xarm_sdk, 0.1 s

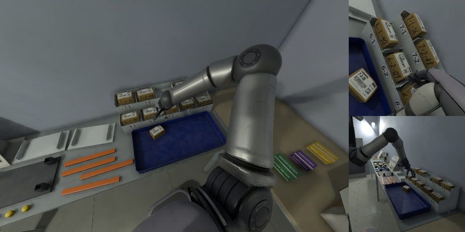R 509 -178 174, -7 -10 -99, 99 12 -8, 77, tips 13 -5 105, 18 84 105, 3 84 106, -11 84 102. Base. Head -29 52. Camera 116 -39 686, 54 -30 -79, -49 -87 0
arm.set_servo_cartesian([509.4, -178.3, 173.8, -175.3, 5.0, 97.6])
arm.set_gripper_position(810)
arm.move_thumb(12.6, -5.4, 104.6)
arm.move_index(18.2, 84.3, 105.3)
arm.move_middle(3.4, 83.7, 105.6)
arm.move_ring(-10.6, 84.2, 102.2)
base.move(0.0, 0.0, 0.0)
head.move(-29.0, 52.0)

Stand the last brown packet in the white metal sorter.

arm.set_servo_cartesian([499.9, -132.1, 118.2, -173.7, 8.6, 99.8])
arm.set_gripper_position(807)
arm.move_thumb(12.7, -5.4, 104.6)
arm.move_index(18.1, 84.2, 105.3)
arm.move_middle(3.4, 83.9, 105.6)
arm.move_ring(-10.5, 84.4, 102.2)
base.move(0.0, 0.1, 0.0)
